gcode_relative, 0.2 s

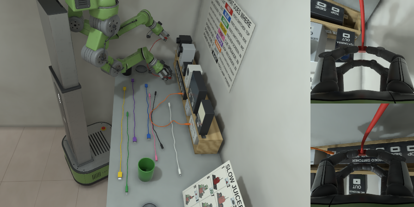R 547 -198 71, 62 -50 -61, 63 78 0, 14, tips 19 -15 131, 18 16 131, -18 5 130, -18 -5 129. L 638 29 245, 74 -8 -67, 11 99 0, 14, tips 18 15 131, 18 -16 131, -18 -5 130, -18 5 130. Base. Camera -350 -1257 1070, 44 59 -68, 84 -53 9

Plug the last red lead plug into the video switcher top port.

T1 G91 G1 X13.5 Y36.9 Z-1.5 A-1.3 B-2.1 C5.6 S0.0
T1 M100 (thumb) 0.3 1.1 -1.9
T1 M100 (index) 0.0 -2.0 -2.0
T1 M100 (middle) 0.0 -2.0 -3.0
T1 M100 (ring) 0.0 1.0 -3.0
T2 G91 G1 X6.5 Y-3.3 Z-0.3 A0.0 B-1.0 C-2.1 S0.0
